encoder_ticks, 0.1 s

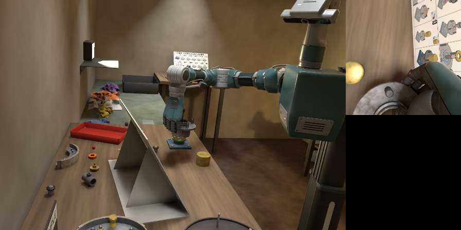R joints 78 38 -76 102 85 -94 -20, 480 -104 154, -10 -52 -85, 9 84 -53, 20, tips 16 29 123, 22 65 124, 3 63 123, -13 62 121, -28 63 109. Torso joints 738. Base. Camera 342 1031 555, 14 -95 -29, -98 -17 8
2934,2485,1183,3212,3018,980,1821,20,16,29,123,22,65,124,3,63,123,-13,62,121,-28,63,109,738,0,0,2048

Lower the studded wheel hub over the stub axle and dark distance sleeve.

2954,2523,1194,3170,3043,947,1627,5,21,68,103,20,40,114,4,54,121,-12,55,119,-27,63,109,739,0,0,2048
